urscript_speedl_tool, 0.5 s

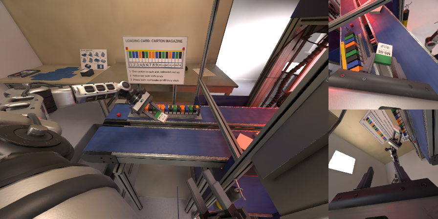R 90 318 111, -41 -26 88, -47 88 4, 57. L -37 375 437, 76 62 -19, -51 39 -77, 43. Base. Head 36 38. Camera 1372, 0 61 79, 100 0 0

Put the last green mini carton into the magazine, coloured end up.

speedl(in_tool([0.000, 0.000, 0.000, 0.00, 0.00, 0.00]), a=5) # right
rq_move(123) # right
speedl(in_tool([-0.059, -0.050, -0.136, -0.38, -0.02, 1.89]), a=5) # left
rq_move(166) # left
set_base([0.000, 0.000, 0.000])
set_head([0.00, 0.00])
